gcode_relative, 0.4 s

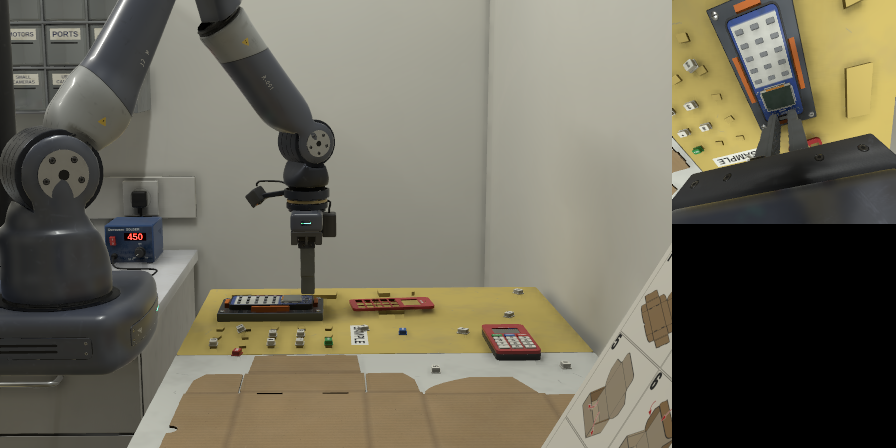R 392 203 47, 0 0 -100, 0 100 0, 13. Base. Camera 434 -1257 393, 0 99 -17, 100 0 -1

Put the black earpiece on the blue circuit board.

G91 G1 X0.1 Y0.1 Z-1.6 A0.0 B0.0 C0.0 S10.1
